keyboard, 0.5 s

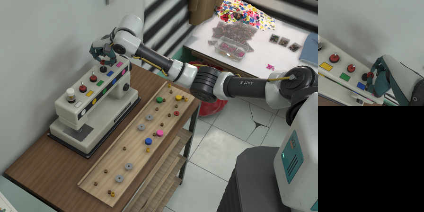R -138 955 1044, 0 100 0, -86 0 51, 9, tips 18 30 106, 18 62 108, 7 45 64, -10 43 57, -22 41 52. Base. Camera 1207, 5 75 66, 100 -7 0

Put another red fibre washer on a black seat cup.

> f11 x9
